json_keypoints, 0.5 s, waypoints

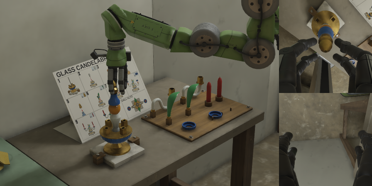R 389 -424 975, 0 0 -100, 6 100 0, 126, tips 18 -74 147, 18 74 147, -18 74 147, -18 -74 147. L 461 464 1050, 0 0 -100, 65 -76 0, 34, tips 18 25 147, 18 -25 147, -18 -25 146, -18 25 147. Base. Camera -709 1431 1692, 68 -62 -40, -68 -73 -3
{"right": {"points": [389.7, -424.2, 1095.2, 385.3, -496.8, 974.9, 393.6, -350.9, 975.4], "thumb": [18.4, -73.8, 146.7], "index": [18.4, 73.7, 146.7], "middle": [-18.4, 73.7, 146.7], "ring": [-18.4, -73.7, 146.7]}, "left": {"points": [460.8, 464.4, 1170.0, 478.4, 443.8, 1050.0, 443.3, 484.8, 1049.9], "thumb": [18.4, 25.2, 147.1], "index": [18.4, -24.8, 146.9], "middle": [-18.4, -24.7, 146.1], "ring": [-18.4, 24.8, 146.9]}, "base": [0.0, 0.0, 0.000]}

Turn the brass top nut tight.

{"right": {"points": [389.7, -424.3, 1095.1, 385.3, -496.7, 974.8, 393.6, -350.8, 975.5], "index": [18.4, 73.6, 146.7], "middle": [-18.4, 73.6, 146.7]}, "left": {"points": [462.2, 463.4, 1169.4, 477.5, 448.6, 1049.3, 446.4, 478.1, 1049.4], "thumb": [18.4, 19.2, 147.1], "index": [18.4, -18.8, 146.9], "middle": [-18.4, -20.7, 147.1], "ring": [-18.4, 18.8, 146.9]}, "base": [0.0, -0.1, 0.000]}
